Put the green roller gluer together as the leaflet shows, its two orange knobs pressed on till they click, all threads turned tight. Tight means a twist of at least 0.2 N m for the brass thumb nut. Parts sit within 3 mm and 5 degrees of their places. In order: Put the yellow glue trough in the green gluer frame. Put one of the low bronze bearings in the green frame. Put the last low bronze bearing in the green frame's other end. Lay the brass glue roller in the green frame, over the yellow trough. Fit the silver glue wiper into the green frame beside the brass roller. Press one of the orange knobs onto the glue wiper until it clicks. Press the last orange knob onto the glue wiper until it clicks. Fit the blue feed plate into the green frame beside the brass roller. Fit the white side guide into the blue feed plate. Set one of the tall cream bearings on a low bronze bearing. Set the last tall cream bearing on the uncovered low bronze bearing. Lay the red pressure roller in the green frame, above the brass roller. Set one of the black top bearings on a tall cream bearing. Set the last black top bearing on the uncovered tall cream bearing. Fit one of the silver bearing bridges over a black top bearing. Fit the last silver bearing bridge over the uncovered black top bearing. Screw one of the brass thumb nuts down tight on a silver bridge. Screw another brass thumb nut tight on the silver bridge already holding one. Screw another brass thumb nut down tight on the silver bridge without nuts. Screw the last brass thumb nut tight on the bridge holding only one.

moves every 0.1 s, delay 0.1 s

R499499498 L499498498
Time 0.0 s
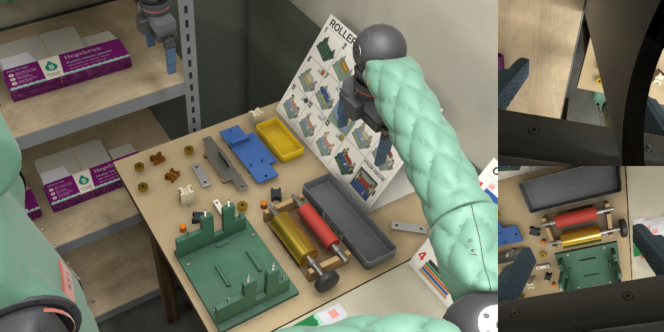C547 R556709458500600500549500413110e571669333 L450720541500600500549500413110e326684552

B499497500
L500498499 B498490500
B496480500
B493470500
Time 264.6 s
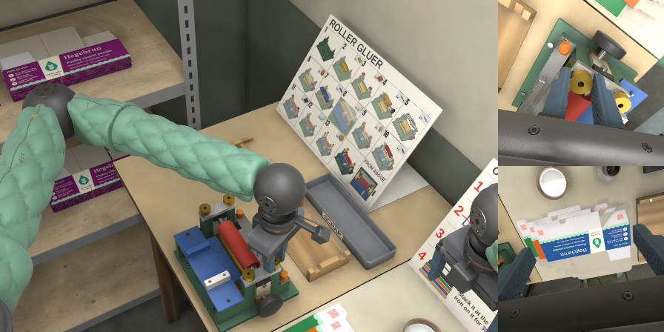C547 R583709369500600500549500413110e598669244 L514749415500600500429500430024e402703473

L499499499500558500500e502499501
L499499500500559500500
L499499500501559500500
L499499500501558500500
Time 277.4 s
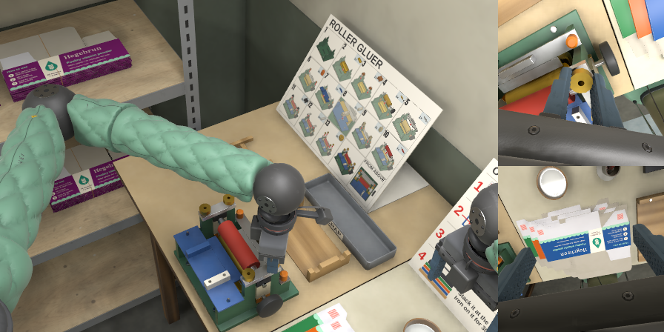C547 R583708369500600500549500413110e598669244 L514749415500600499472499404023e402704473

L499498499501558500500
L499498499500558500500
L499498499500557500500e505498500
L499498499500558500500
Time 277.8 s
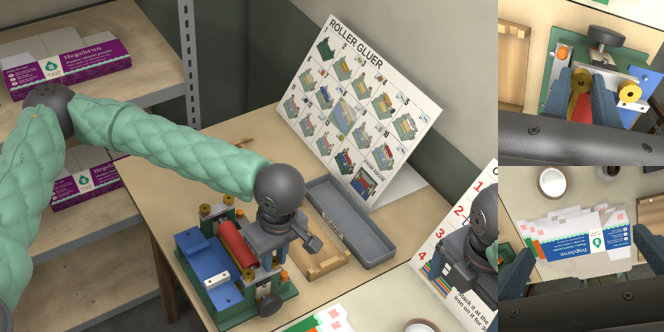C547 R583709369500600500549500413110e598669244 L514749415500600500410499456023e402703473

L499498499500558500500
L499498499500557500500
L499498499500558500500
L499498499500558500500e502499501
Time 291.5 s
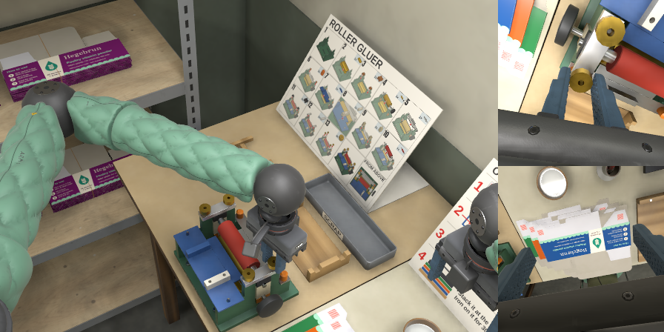C547 R583709369500600500549500413110e598669244 L514749415500600500440500580024e402702473

L499498499501553499500
L500498499500536500500
hold
L500498499
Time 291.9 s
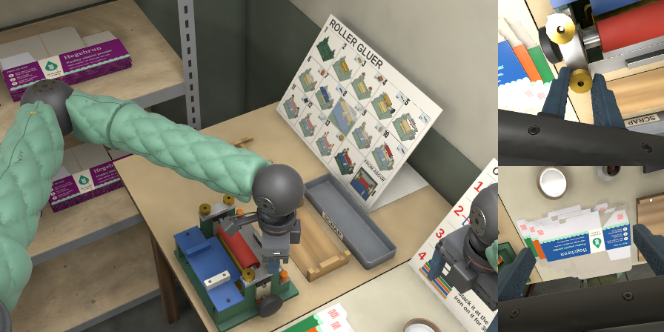C547 R583708369500600500549500413110e598669244 L514749415500600500506500600024e402701473

hold
L500498499500500499510
hold
hold
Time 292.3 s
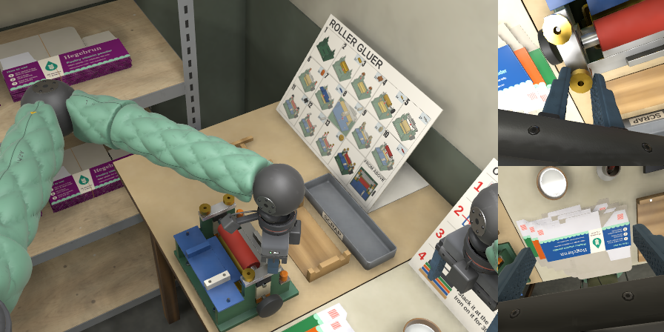C547 R583708369500600500549500413110e598669244 L514749415500600500508500600024e402701473

hold
L500496499
L499484499
L499469498501500500536
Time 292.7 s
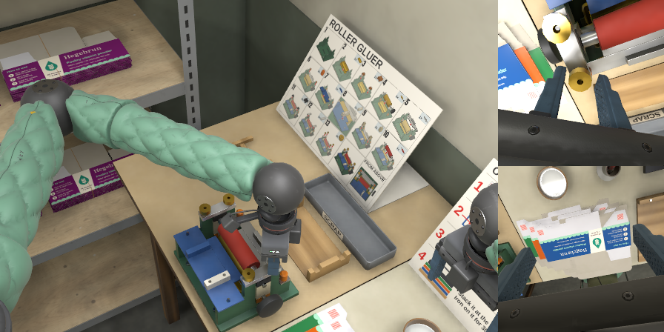C547 R583709369500600500549500413110e598669244 L514748416500600500508500600034e402701473

L499455498
L500448498e511483501
L500449498
L500457499
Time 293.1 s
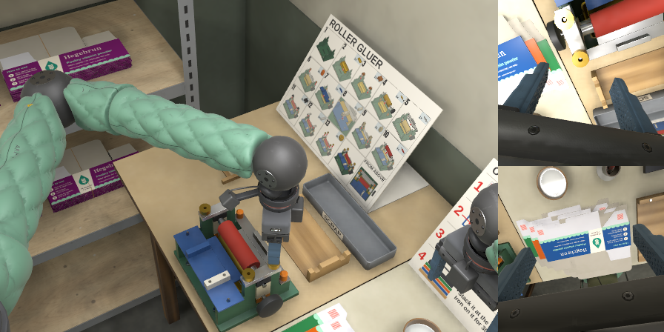C547 R583708369500600500549500413110e598669244 L514730415501600501508499600070e404696473

L499476499
hold
L500498499
hold
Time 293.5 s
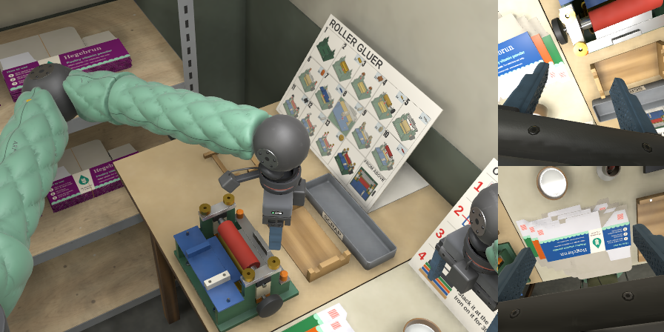C547 R583709369500600500549500413110e598669244 L514722415500600500508500600070e405692474

hold
hold
hold
hold
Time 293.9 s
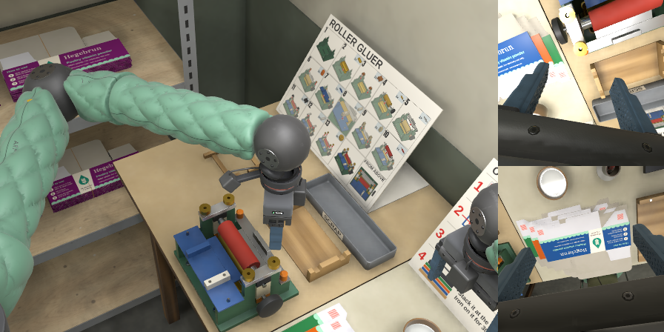C547 R583708369500600500549500413110e598669244 L514722415500600500508499600070e406692474

hold
hold
hold
hold
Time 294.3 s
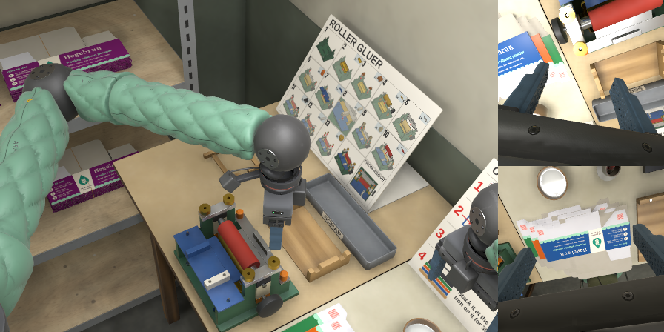C547 R583708369500600500549500413110e598669244 L514722415500600500508499600070e406692474

done
